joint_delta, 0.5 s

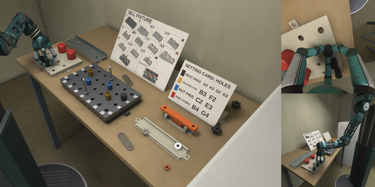R joints 3 18 75 -40 -98 -86, 469 -90 45, -1 -1 -100, 19 98 -1, 26, tips 0 -21 152, 18 10 153, -19 11 153. Torso joints 824. Base. Camera -673 -492 776, 75 -8 -66, -9 -100 1

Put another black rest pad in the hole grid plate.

R500500500500500500482t500512494i483490491m516492492 B500500500
